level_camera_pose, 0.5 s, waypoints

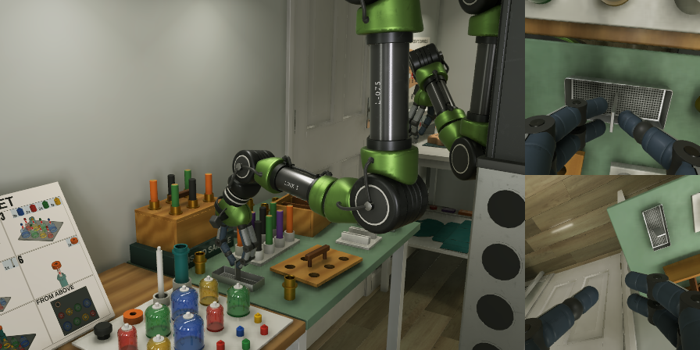R 462 268 1577, -13 96 24, -77 6 -64, 25, tips 0 -22 145, 12 20 146, -12 21 147. L -57 498 1155, 8 100 -5, -83 9 55, 10, tips 0 14 145, 12 -13 147, -12 -13 147. Base. Camera 554, 0 25 97, 100 0 0
R616567644487596524423506436025t500500500i500500500m500500500 L486625539508600495417509555010t500500500i500500500m500500500 B500500500

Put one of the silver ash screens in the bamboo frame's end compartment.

L486626539508600494417509555000t500492498i500509498m500509498
